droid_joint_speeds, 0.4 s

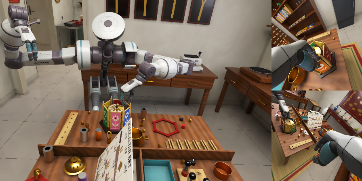R joints 8 80 83 124 108 -103 13, 422 -477 1154, 0 0 -100, 94 34 0, 24, tips 21 35 153, 30 80 155, 6 81 154. L joints 125 55 -81 124 98 -60 -10, 602 67 902, 2 0 -100, -21 98 0, 1, tips 22 -49 153, 31 -71 154, 6 -70 152. Torso joints 268. Base. Camera 1542 -189 1475, -85 28 -44, 27 96 8

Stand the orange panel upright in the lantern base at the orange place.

[0.00, 0.00, 0.00, 0.00, 0.00, 0.00, 0.00, 0.79, 0.000, 0.000, 0.000, 0.000, 0.000, 0.000, 0.000, 0.000, 0.000, 0.00, 0.00, 0.00, 0.00, 0.00, 0.00, 0.00, 0.92, 0.001, 0.039, 0.007, -0.001, -0.027, 0.005, 0.002, -0.025, 0.005, 0.000, 0.000, 0.000, 0.000]
